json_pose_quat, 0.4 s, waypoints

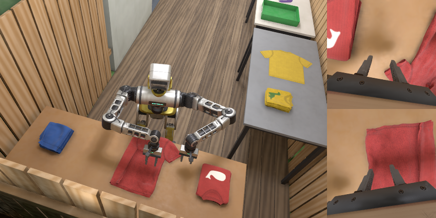R 478 2 885, 36 -4 -93, -10 -99 1, 46. L 429 226 875, 13 -1 -99, -16 -99 -1, 50. Base. Camera 1198 32 2322, -63 1 -78, -8 99 7
{"right": {"position": [0.478, 0.002, 0.885], "rotation": [0.013, 0.982, -0.049, 0.184], "gripper": 0.046}, "left": {"position": [0.429, 0.226, 0.875], "rotation": [0.002, 0.995, -0.081, 0.065], "gripper": 0.050}, "base": [0.000, 0.000, 0.000]}

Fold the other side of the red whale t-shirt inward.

{"right": {"position": [0.555, 0.004, 0.868], "rotation": [0.020, 0.969, -0.082, 0.230]}, "left": {"position": [0.385, 0.206, 0.861], "rotation": [0.001, 0.994, -0.111, 0.022]}}
